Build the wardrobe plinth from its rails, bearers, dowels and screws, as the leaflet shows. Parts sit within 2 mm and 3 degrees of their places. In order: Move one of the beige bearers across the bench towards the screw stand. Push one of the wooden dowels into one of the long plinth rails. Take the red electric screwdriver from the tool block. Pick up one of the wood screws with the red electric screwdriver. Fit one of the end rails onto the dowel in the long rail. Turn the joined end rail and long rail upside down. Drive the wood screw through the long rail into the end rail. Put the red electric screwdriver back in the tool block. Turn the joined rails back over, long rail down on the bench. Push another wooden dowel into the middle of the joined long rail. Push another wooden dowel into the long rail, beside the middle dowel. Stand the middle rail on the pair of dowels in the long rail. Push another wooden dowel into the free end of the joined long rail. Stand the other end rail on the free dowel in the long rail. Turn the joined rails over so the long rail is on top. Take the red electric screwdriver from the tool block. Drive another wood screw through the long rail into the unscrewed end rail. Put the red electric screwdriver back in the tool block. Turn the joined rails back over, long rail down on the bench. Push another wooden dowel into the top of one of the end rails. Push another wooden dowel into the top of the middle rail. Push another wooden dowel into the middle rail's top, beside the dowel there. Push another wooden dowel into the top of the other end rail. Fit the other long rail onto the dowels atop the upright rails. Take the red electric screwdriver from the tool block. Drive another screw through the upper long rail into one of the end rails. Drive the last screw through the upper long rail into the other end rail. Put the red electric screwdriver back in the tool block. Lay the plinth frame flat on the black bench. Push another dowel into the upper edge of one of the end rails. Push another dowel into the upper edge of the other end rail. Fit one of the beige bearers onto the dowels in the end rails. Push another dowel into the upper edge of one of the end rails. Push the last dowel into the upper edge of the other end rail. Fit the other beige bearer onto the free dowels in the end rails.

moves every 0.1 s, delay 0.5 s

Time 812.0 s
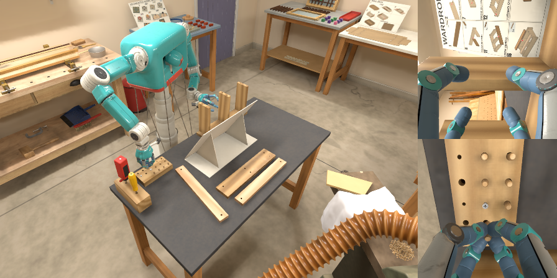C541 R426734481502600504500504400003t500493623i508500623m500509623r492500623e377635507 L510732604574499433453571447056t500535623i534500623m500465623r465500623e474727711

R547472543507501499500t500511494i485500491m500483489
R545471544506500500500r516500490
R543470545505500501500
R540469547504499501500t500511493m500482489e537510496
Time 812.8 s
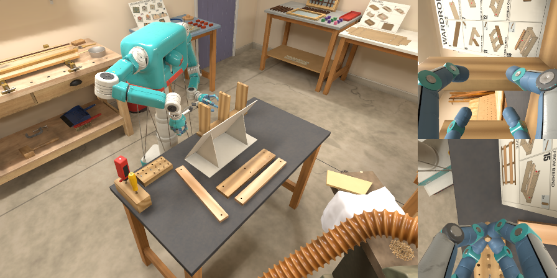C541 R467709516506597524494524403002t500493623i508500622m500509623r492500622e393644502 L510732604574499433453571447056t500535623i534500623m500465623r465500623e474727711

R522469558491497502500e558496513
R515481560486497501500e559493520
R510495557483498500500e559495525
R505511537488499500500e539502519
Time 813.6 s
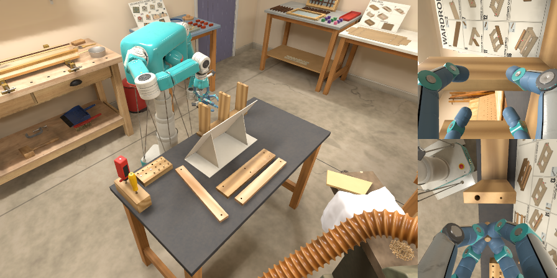C541 R489687559500600508500508400002t500493622i508500622m500509623r492500622e432645507 L510732604574499433453570447056t500535623i534500623m500465623r465500623e474726711

R499499501
hold
R499501499
R499503498t500512492m500481487
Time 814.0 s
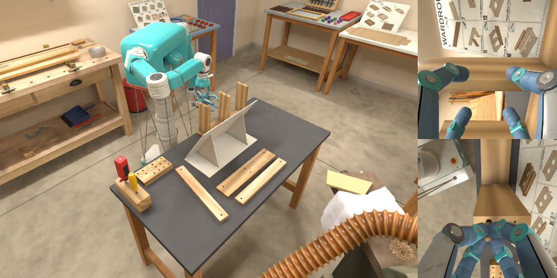C541 R491694565500600500500500400002t500493622i508500622m500509623r492500622e442647512 L510732604574499433453571447056t500535623i534500623m500465623r465500623e474727711

R498504497
R498504497
R498504498
R498505499
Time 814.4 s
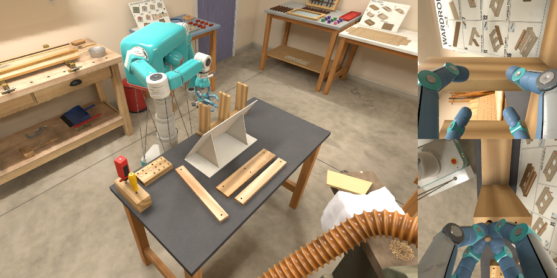C541 R490694565500600501500501400002t500493622i508500622m500509623r492500622e442647512 L510732604574499433453571447056t500535623i534500623m500465623r465500623e474727711

R498506499
R498506499
R499506500
R499507500
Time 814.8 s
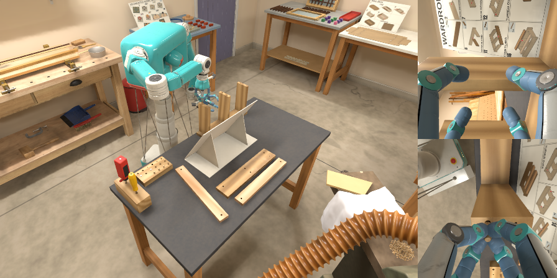C541 R490696564500600501500501400002t500493622i508500622m500509622r492500622e441648512 L510732604574499433453571447056t500535623i534500623m500465623r465500623e474727711

R499506500
hold
hold
R499500500t500506497i492500496m500490495r509500495
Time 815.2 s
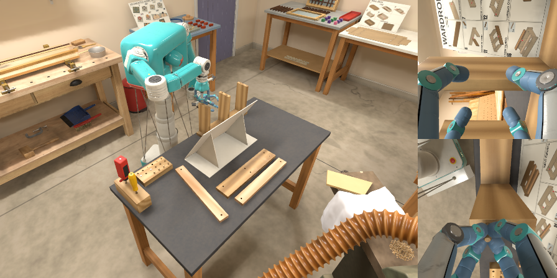C541 R490699564500600501500501400002t500493622i508500622m500508622r492500622e440650511 L510732604574499433453571447056t500535623i534500623m500465623r465500623e474727711

R499495500t500499500i499500500m500499500r501500500
R499491500t500499500i501500500m500501500r499500500
R499487501t500498499i502500499m500502499r498500499
R499486501t500498499i502500499m500502499r498500499
R500490500t500497500r497500500
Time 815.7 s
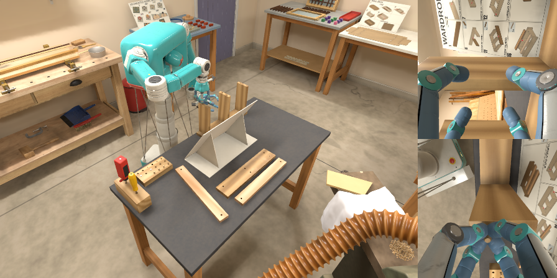C541 R490699564500600501500501400002t500493622i508500622m500509622r492500622e440650511 L510732604574499433453571447056t500535623i534500623m500465623r465500623e474727711

R500494500t500497501i503500501m500502501r497500501
Rm500502501
Ri502500501m500502501r498500501
Rt500499501
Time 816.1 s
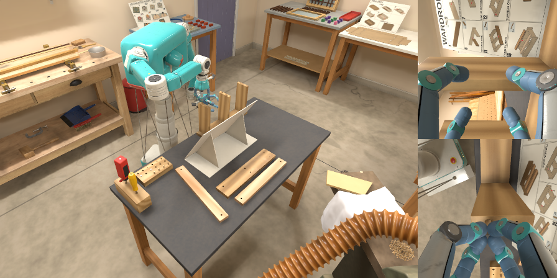C541 R489696564500600501500501400006t500491622i510500622m500510622r490500622e441649511 L510732604574499433453571447056t500535623i534500623m500465623r465500623e474727711

Rt500503500i497500500m500497500r503500500
R500500499t500505500i496500500m500496500r504500500
Rt500505500i495500500m500495500r505500500
R499500499t500505500i495500500m500495500r505500500
R499500499t500505500i495500500m500495500r505500500
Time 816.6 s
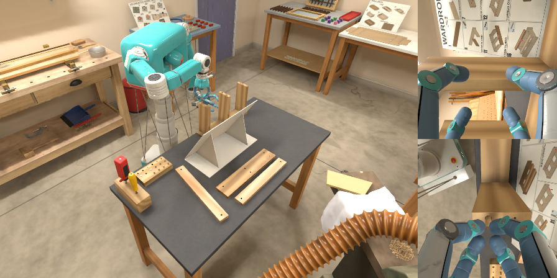C541 R489694564500600501500501400012t500487623i513500623m500513623r487500623e441647511 L510732604574499433453571447056t500535623i534500623m500465623r465500623e474727711

R499500498t500505500i494500500m500495500r506500500
R500501498t500503498i495500498m500496498r504500498
Rt500506497i491500496m500492496r509500496
R499501499499500500500t500507496i491500495m500491495
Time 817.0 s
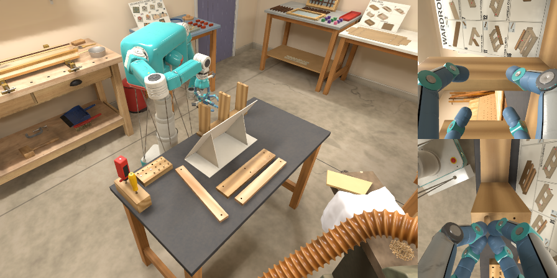C541 R490694564500600501500501400004t500492623i509500623m500509623r491500623e441647511 L510732604574499433453571447056t500535623i534500623m500465623r465500623e474727711

R499504499t500507497m500492496
R499507500r508500496
R499510500t500512494i483500490m500484491r517500490
R499514499500500500500t500523483i467500472m500467473r533500472
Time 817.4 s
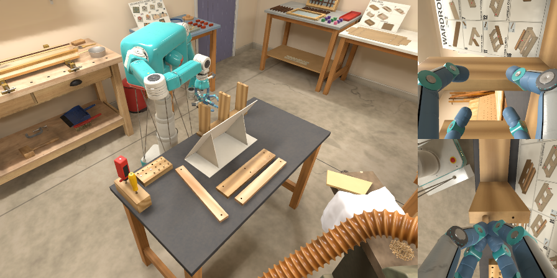C541 R490695563500600501500501400001t500493624i507500625m500507624r492500624e440648511 L510732604574499433453571447056t500535623i534500623m500465623r465500623e474727711

R499517498t500532470i458500451m500458452r542500451
R499519497t500532468i458500448m500458449r542500448
R499520497t500531470i458500449m500459450r542500449
R499521496t500529474i459500455m500460456r541500455
